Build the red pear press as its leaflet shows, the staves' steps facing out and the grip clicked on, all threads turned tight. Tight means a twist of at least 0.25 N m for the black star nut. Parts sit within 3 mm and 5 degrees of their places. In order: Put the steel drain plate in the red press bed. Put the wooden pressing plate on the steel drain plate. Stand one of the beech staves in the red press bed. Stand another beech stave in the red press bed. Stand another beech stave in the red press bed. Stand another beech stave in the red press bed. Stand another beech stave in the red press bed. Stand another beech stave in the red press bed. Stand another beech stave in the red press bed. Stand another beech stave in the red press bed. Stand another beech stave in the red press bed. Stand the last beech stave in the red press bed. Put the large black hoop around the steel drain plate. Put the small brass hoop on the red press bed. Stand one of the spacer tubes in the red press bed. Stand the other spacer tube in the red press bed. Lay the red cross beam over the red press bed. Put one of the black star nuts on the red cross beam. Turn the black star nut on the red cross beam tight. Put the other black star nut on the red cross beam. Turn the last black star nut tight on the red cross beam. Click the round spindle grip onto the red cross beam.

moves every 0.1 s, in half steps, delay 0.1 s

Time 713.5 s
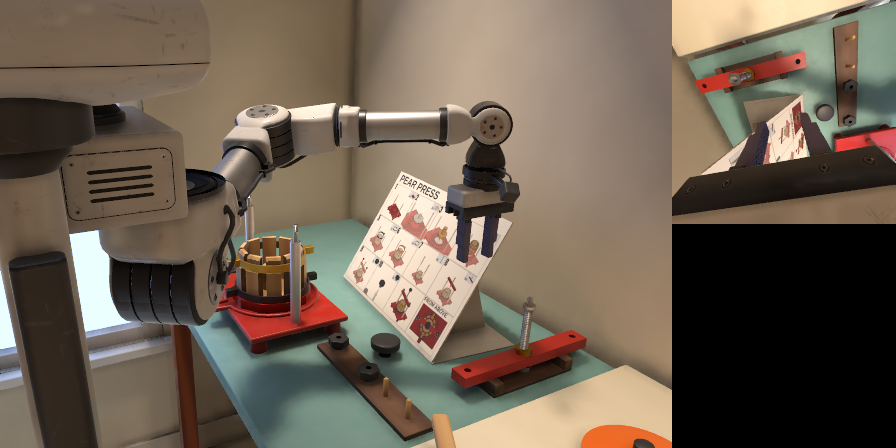C519 R565597472499600500411499454044e471543475

R604548472
R576552482
R541540492
R516522499
hold
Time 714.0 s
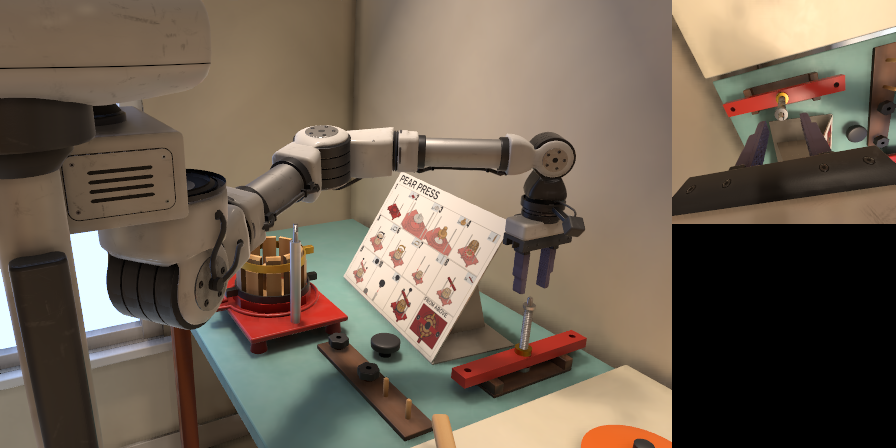C519 R586607466499600500411499454044e495550469

hold
R500502500
hold
hold
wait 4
R500522500
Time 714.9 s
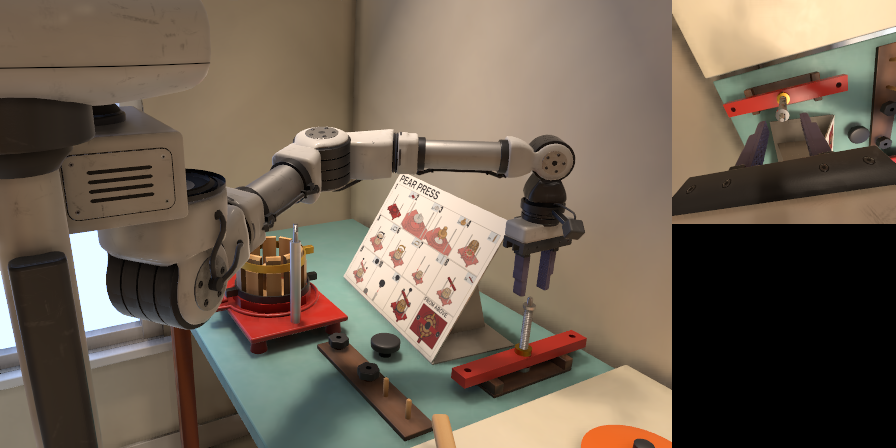C519 R586608466500600500411500454044e495551469

R500544500
R501554502500498500500
R501544502
R500526500
hold
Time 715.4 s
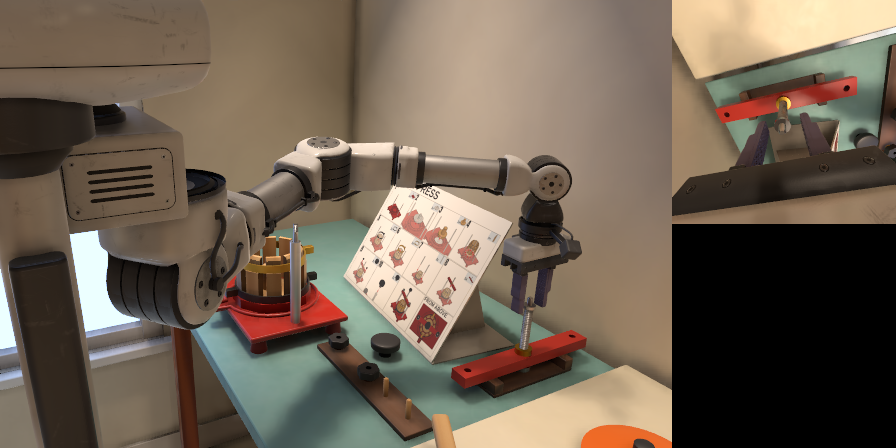C519 R586618467500600500412500453044e495555470

hold
R500500500499500498460
R500500500499500498460
R501500502500500500460
hold
